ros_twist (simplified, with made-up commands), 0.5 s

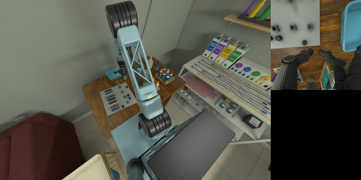R 682 -137 134, 8 -2 -100, 97 -22 9, 13, tips 0 -19 175, 30 125 157, 0 17 178, -30 124 158. Camera -1 163 948, 47 -32 -82, -56 -83 0

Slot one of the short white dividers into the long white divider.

twist: {linear: {x: -0.071, y: 0.232, z: -0.016}, angular: {x: -0.01, y: -0.02, z: 0.10}}
gripper: {position: 0.013}
thumb: {thumb_x: 0.000, thumb_y: 0.000, thumb_z: 0.000}
index: {index_x: 0.000, index_y: 0.000, index_z: 0.000}
middle: {middle_x: 0.000, middle_y: 0.000, middle_z: 0.000}
ring: {ring_x: 0.000, ring_y: 0.000, ring_z: 0.000}
